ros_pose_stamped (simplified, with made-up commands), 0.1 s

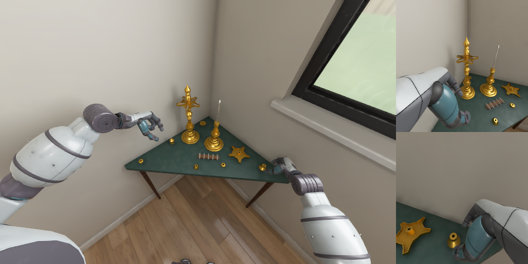R 569 -375 62, 31 40 -86, 79 -61 1, 35, tips 21 20 153, 21 96 154, 9 55 93. L 567 247 293, -3 -47 -88, -100 8 -1, 26, tips 22 -26 153, 22 -90 155, 9 -55 92. Base. Head 6 48. Camera 135 8 805, 67 7 -74, 10 -100 0
right_pose: {position: {x: 0.5691, y: -0.3746, z: 0.0620}, orientation: {x: -0.865, y: -0.427, z: -0.236, w: 0.112}}
right_gripper: {position: 0.0352}
right_thumb: {thumb_x: 0.0213, thumb_y: 0.0196, thumb_z: 0.1532}
right_index: {index_x: 0.0215, index_y: 0.0958, index_z: 0.1542}
right_middle: {middle_x: 0.0088, middle_y: 0.0547, middle_z: 0.0930}
left_pose: {position: {x: 0.5665, y: 0.2469, z: 0.2926}, orientation: {x: 0.656, y: -0.714, z: 0.169, w: 0.177}}
left_gripper: {position: 0.0262}
left_thumb: {thumb_x: 0.0216, thumb_y: -0.0258, thumb_z: 0.1529}
left_index: {index_x: 0.0222, index_y: -0.0901, index_z: 0.1547}
left_middle: {middle_x: 0.0089, middle_y: -0.0546, middle_z: 0.0924}
base: {forward: 0.0000, left: 0.0000, turn_left: 0.000}
head: {pan: 0.099, tilt: 0.839}

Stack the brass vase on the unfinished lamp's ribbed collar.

right_pose: {position: {x: 0.5717, y: -0.3714, z: 0.0550}, orientation: {x: -0.866, y: -0.427, z: -0.236, w: 0.112}}
right_gripper: {position: 0.0353}
right_thumb: {thumb_x: 0.0216, thumb_y: 0.0199, thumb_z: 0.1532}
right_index: {index_x: 0.0217, index_y: 0.0956, index_z: 0.1541}
right_middle: {middle_x: 0.0088, middle_y: 0.0547, middle_z: 0.0931}
left_pose: {position: {x: 0.5668, y: 0.2467, z: 0.2925}, orientation: {x: 0.656, y: -0.714, z: 0.169, w: 0.177}}
left_gripper: {position: 0.0261}
left_thumb: {thumb_x: 0.0215, thumb_y: -0.0255, thumb_z: 0.1529}
left_index: {index_x: 0.0219, index_y: -0.0901, index_z: 0.1542}
left_middle: {middle_x: 0.0089, middle_y: -0.0548, middle_z: 0.0924}
head: {pan: 0.098, tilt: 0.839}
